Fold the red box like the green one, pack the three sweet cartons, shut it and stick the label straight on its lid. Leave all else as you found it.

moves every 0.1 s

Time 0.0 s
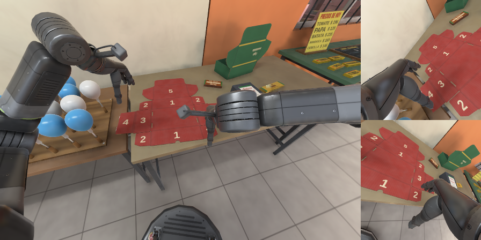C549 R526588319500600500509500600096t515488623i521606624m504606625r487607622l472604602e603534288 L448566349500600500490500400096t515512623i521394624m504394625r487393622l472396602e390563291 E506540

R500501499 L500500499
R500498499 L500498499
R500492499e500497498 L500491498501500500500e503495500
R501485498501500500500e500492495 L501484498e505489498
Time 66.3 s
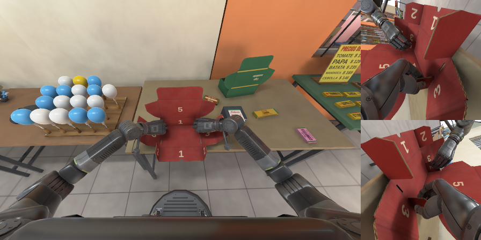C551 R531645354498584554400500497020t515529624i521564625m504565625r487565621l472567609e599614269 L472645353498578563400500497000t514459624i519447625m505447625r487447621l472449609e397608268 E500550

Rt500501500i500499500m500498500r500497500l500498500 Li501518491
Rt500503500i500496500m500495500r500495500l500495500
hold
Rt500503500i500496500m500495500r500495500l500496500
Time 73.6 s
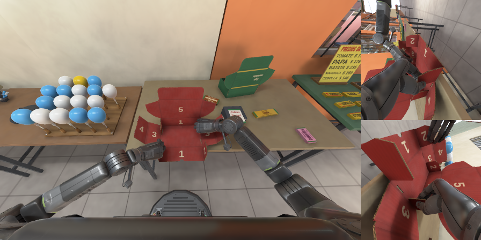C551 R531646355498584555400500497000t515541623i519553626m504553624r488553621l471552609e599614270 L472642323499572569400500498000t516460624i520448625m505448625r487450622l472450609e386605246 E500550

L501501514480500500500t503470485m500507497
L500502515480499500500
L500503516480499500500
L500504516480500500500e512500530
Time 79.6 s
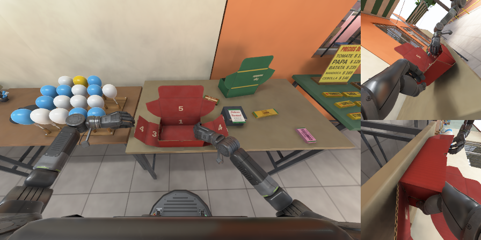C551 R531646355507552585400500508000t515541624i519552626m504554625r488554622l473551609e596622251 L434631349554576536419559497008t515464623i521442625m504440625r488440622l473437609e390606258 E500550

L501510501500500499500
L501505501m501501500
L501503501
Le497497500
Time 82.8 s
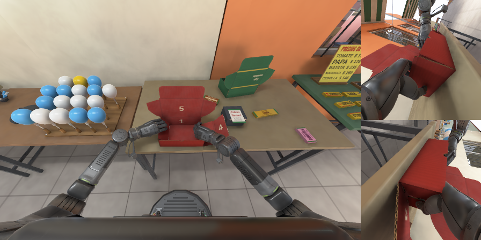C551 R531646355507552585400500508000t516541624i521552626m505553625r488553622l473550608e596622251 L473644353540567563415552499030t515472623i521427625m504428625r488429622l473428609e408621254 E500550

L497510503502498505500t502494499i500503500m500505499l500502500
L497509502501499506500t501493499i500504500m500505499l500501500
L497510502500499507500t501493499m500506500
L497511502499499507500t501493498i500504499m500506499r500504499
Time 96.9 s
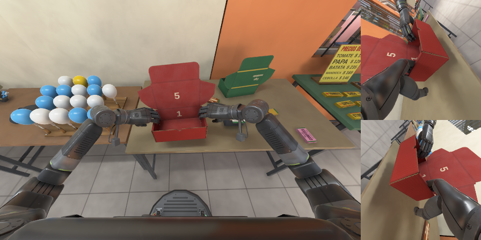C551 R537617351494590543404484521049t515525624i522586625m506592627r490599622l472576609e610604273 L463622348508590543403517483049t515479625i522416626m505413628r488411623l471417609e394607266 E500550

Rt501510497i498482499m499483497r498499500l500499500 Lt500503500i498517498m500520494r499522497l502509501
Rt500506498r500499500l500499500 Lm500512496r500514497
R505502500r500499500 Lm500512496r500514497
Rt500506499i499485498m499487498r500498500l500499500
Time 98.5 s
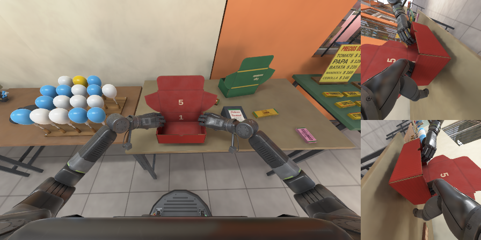C551 R537635354487580559405472517044t515519625i521576625m504580626r487586623l471573609e609611260 L468635354507581558401514493041t515482625i521426625m504425625r487423622l473423609e399612263 E500550

R509527503m500481494r500477496l502509500 L493524505
R508521502m500481494r500475495 L492520503i500501500r500514497
R508516501501502499500m500481494r501474494 L492516502l500500501
R508514501t500499500m500481494r501473493l503511499 L492513502m499509497l500499501
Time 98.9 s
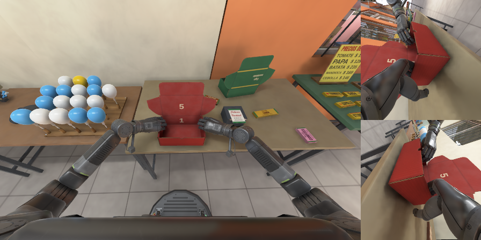C551 R537643354486578561406471517042t515519625i521574625m504578626r487584623l471571610e607613258 L468643354507580559401513494042t515482625i521425625m504425625r487423622l473423609e400613262 E500550

R505510502501499496500m500481494r501472493l502514498 L493508502501498501500
R502505503501496492500i500498500r501472492l502516498 L495506502501500502500i501500500m500508497l500499500
R499504504501494490500m500482493r501472492l503516499 L498504503501501503500r501514497
R496504503501494490500i501500500r501473492l503519499 L499503503501501503500t500501500i500498500m500506498r502512497
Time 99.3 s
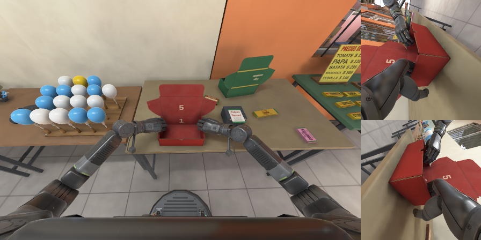C551 R536644356489578562403478510041t515518625i521573625m504575625r487579622l470566608e607612261 L469644355506579561401511496040t515482625i521426625m504428624r487427621l473421609e401614263 E500550

R494504502501493489500t500499500i500501500m500485494r502475492l504522499 L501502502501501502500m500503499r501509498
R493504501500492489500i500502500l504526499 L503502501501501502500m500501500r501505498
R494504500499494492500i500503500m500488495l504529499 Lm500496502r500502499
Ri500503500l504530498 Lm500493502
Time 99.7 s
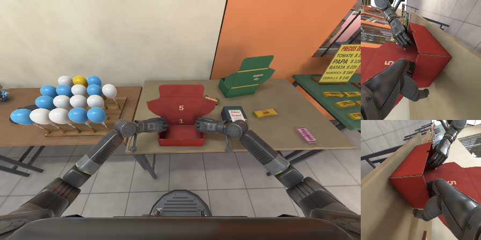C551 R533644356493578562400491501036t515517625i521575625m504563620r488561617l472585608e605611266 L470644355505579562400508498041t515483625i521424625m504430624r488431620l473421609e402614264 E500550

Rm500508503r501490497l501499500 L499502500500500500500r500499500
Rm500514505r500498500l500490502 Lr500498501
Rr500502501l499489502 Lr500497501
Rm500507502r500505502l500494501 Lr500498501
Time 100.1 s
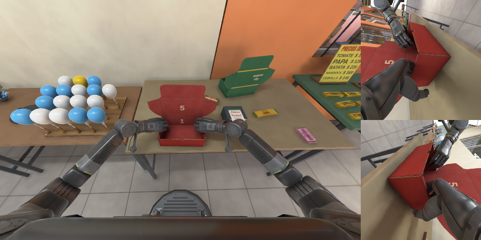C551 R533644356494578562400492500043t515517625i521576625m504574624r488559616l473582609e605611267 L470644355505579562400508498044t515483625i521424625m504424625r488427621l473421609e402614264 E500550

Rt500496499i500504500m500506501r500503501l500501500 Lt500505500i500495501m500494501r500493501l500495500
Rt500492499i500508500m500509500r500511503l500507500 L500501500t500508500i500492501m500492501r500488501l500494500
Rt500493500m500508500r500516504 Li500493500m500493500r500490500
Rr500515503 Lr500495500l500496500
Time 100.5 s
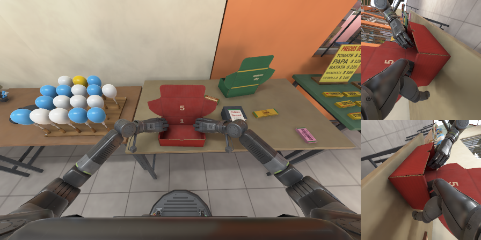C551 R534644356494578562400492501057t515511624i521583625m504583625r488571620l472586609e605611266 L470644355505579562400508498057t515489625i521417626m504417626r488416622l472416609e402614264 E500550

Rr499514501
hold
hold
hold
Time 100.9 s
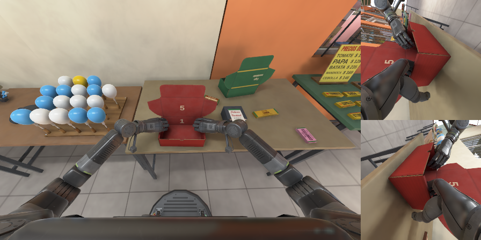C551 R533644356494578562400492501060t515509625i521584625m504584625r487585621l472587609e605611266 L470644355505579562400508498060t515490625i521416625m504416625r488415622l472413609e402614264 E500550

L500501500
hold
R500501499
L500500499
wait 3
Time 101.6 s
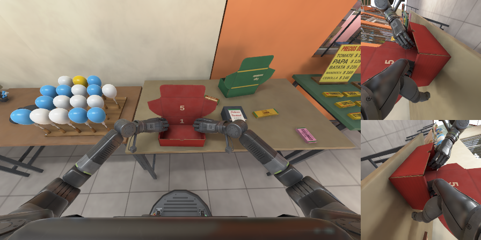C551 R533644356494578562400492501060t515509625i521584625m504584625r487585621l472587609e605611266 L470644355505579562400508498060t515490625i521416625m504416625r488415622l472413609e401614264 E500550

R500482500498500500500e501497505 L500482500498501500500
R500464500495500501500e503492512 L500463500495502500500
R501456501494500501500 L498454501494502500500
R503459499493501501500t500501500r500499500l500498500 L495458499492500499500t500499500r500502500l500502500e496487518
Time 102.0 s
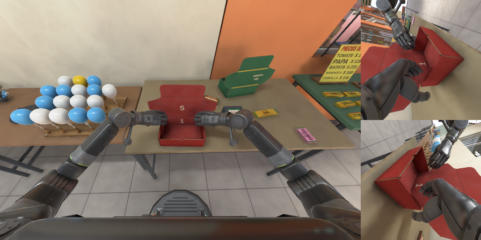C551 R534630356493582556400491501060t515509625i521584625m504584625r487585621l472587609e606608270 L469628355506583556400508499060t515490625i521416625m504416625r488415622l472413609e399609269 E500550

R511469495493506504500i500499500m500499500 L485471493491495496500t500494500i500503500m500501500
R520482490492511506500t500502500i500498500m500498500r500498500l500498500 L475486487489490493500t500497500i500502500m500502500
R525493486492514507500t500504500m500499500 L469496484489486492500t500497500i500502500m500501500r500502500l500502500
R525500486493515507500t500502500i500498500m500498500r500498500l500498500 L468501484490485492500t500492499i500505500m500503500r500503500l500503500
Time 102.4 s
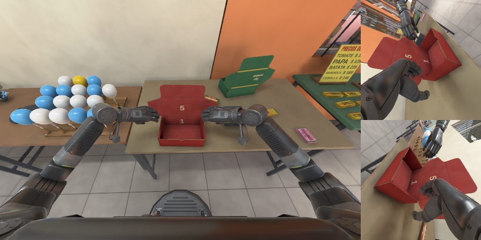C551 R542623351495588548403484519056t515512625i521583625m504583625r487583621l472585609e612604268 L459623349507590544403517482054t515486625i521418625m504417625r488418622l472416609e394606266 E500550

R525503487493516507500t500503500i500498500 L470500487490486493500t500500499i500501500m501500500
R526502487493516507500t500508499i500495500m500497500r500498500l500498500 L472495492489486493500t500495500i500504500m500503500r500503500l500502500
R525500488493515507500t500501500i500499500m501500500 L475489497489485492500t500502500i500501500
R523497490493515507500t500505499i500497500m500498500r500497500l500498500 L477483500490485492500t500498500i500502500m500501500r500503500l500503500
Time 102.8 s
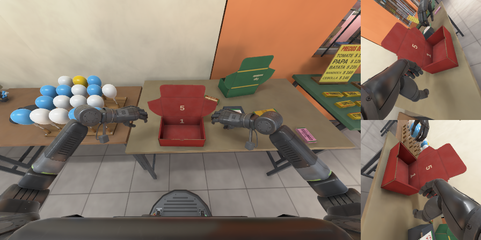C551 R553623346495592539413477543049t515516624i521579625m504581625r487581621l472582609e618602257 L447619346510594531412523458047t515483624i521422625m504420625r488421622l472419609e387603258 E500550

R521493492494515507500t500498500i500499500m500498500 L480476504490486493500t500491499i500505500m500502500
R520489494494515507500t500499500i500498500l500498500 L483472508490486493500t500498500i500503500m500505500r500503500l500503500
R518485496493515507500t500501500m501500500r500499500e504497491 L484469511490486493500t500497500i500503500m500503500
R515481498493515507500t500507500i500497500m500499500r500498500l500498500 L485471510490487493500t500504501i501500500m500503500
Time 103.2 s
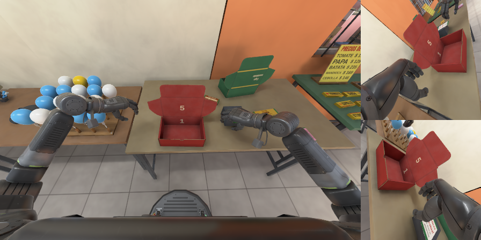C551 R561617343493595531427473563046t515517624i521577625m504579625r487579621l472580609e622600251 L440607349516597519426524438039t515479624i521425625m504424625r488424622l472422609e384598261 E500550

R514478499493516507500t500500501i500499500m500500501 L490481507494492496500i500499500
R514475500493516507500t500504500i500497500m500498500r500497500l500498500 L497495502498497499500i500499500
R514474500493515507500t500498500i500499500m500498500r500498500 Lt500501500
R512476500493514506500m500496500
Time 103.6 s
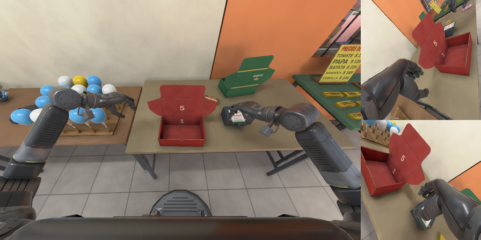C551 R567606342489597523447475581042t515520624i521575625m504578625r487576621l472578609e624597252 L438603349517597517430524433042t515482625i521425625m504425625r488424622l472422609e384596264 E500550

R507486500496509504500 L500501500
R502496501
hold
R500501500
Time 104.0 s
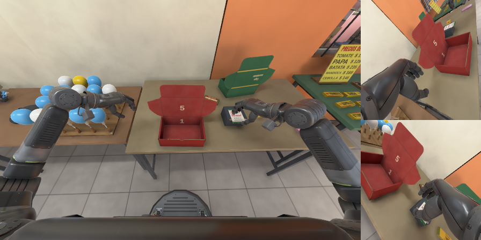C551 R568603343488597522452475584042t515518624i521575625m504575626r487576621l472578609e624596253 L438603349517597517430524433042t515482625i521425625m504425625r488424622l472422609e384596263 E500550

B500499501
B503492510
B508479527
B514466544
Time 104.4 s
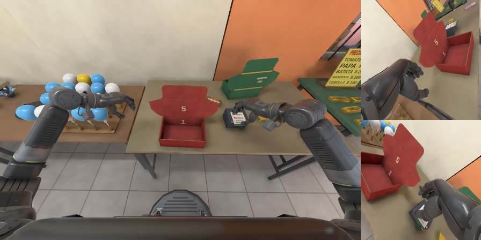C551 R569603343488597522452475584042t515518624i521575625m504575626r487576621l472578609e624596250 L439603350517597517430524433042t515482625i521425625m504425625r488424622l472422609e384596266 E500550

B519456556
B520453560
B520454560
B516462550
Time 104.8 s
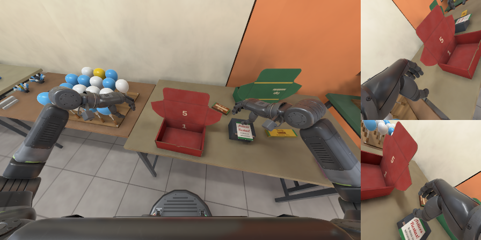C551 R568604343488597522452475584042t515518624i521575625m504575626r487576621l472578609e621596249 L438603349517597517429524433042t515482625i521425625m504425625r488424622l472422609e381596265 E500550

B511473536
B505486518
hold
L497501499
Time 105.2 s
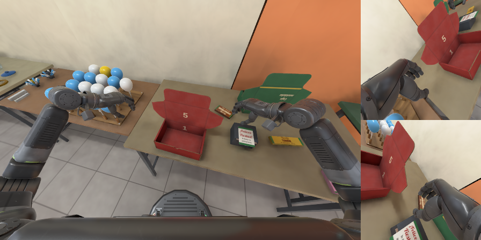C551 R568603343488597522452475584042t515518624i521575625m504575626r487576621l472578609e624596253 L438603349517597517430524433042t515482625i521425625m504425625r488424622l472422609e384596263 E500550

hold
hold
hold
hold
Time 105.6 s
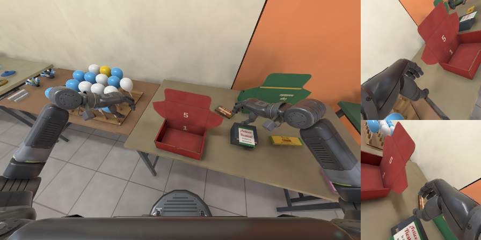C551 R568603343488597522452475584042t515518624i521575625m504575626r487576621l472578609e624596253 L438603349517597517430524433042t515482625i521425625m504425625r488424622l472422609e384596263 E500550

hold
R500516486499508501500t500499500i500501500m500501500r500501500l500501500
R500530472497515503500t500497500i500503500m500503500r500503500l500503500
R499535467496518504500t500496500i500504500m500504500r500504500l500504500
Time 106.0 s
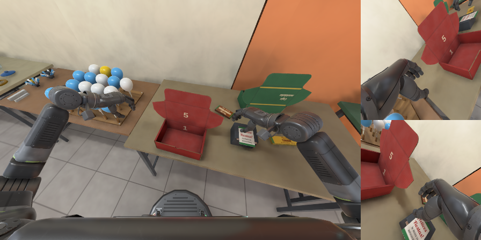C551 R568611335488597521465476591045t515517624i521577625m504577626r487577621l472580609e623599245 L438603350517597517430524433042t515482625i521425625m504425625r488424622l472422609e384596264 E500550

R499533472497518504500t500498500i500502500m500502500r500502500l500502500e480524462
R500529484497518503500t500496500i500504500m500504500r500504500l500503500e477525475
R501523496496518503500t500498500i500502500m500502500r500502500e476524491
R501516512496518503500t500495500i500505500m500505500r500505500l501503500
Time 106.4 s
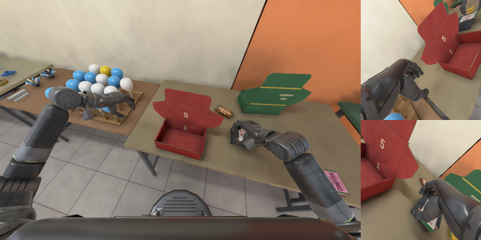C551 R569622330488597519493480598052t515513624i521580625m504581626r487581621l472583609e614609234 L438603350517597517430524433042t515482625i521425625m504425625r488424622l472422609e384596264 E500550

R502510525496518503500t500498500i500502500m500502500r500502500
R502504537496518503500t500495500i500505500m500505500r500505500l500504500
R502501545496518503500t500498500i500502500m500502500r500502500l500502500
R502499549497518503500t500495500i500505500m500505500r500505500l500504500
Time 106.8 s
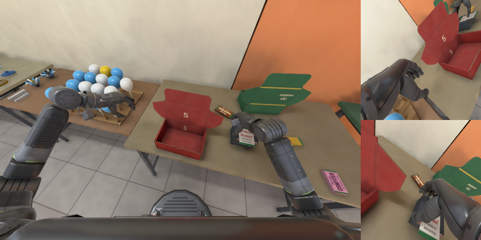C551 R569624347488598516521486597061t515509624i521585625m504585626r487585621l472587609e603617250 L438603349517597517430524433042t515482625i521425625m504425625r488424622l472422609e384596264 E500550

R502498549497518503500t500498500i500502500m500502500r500502500l500502500
R502498548497518503500t500495500i500504500m500505500r500505500l501502500
R502499549497518503500t500497500i500502500m500502500r500502500l500502499
R502499549497518503500t500495500i500505500m500505500r500504500l500504498
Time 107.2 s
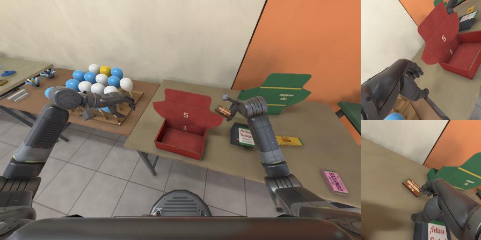C551 R570623368488598514546493588070t515505625i521589625m504589626r487590621l473589609e591617272 L438603349517597517430524433042t515482625i521425625m504425625r488424622l472422609e384596264 E500550

R503499549497518504500t500497500i500503500m500502500
R503503548497518503500t500496500i500504500m500504500r500505500l499506498
R502511543497516503500r500503500l499506498
R502528529499511502500t500497500i500502500m500503500r500502500
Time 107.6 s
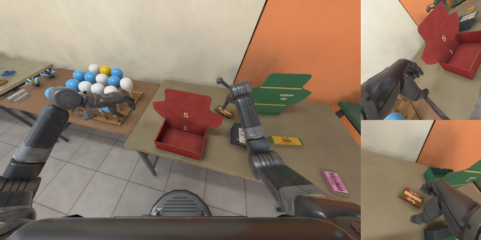C551 R570625387486598512567500575078t515500625i521593625m504593626r487594621l472594607e579610290 L438603349517597517430524433042t515482625i521425625m504425625r488424622l472422609e384596263 E500550

R502542513
R502533503501502500500
R501513499
hold
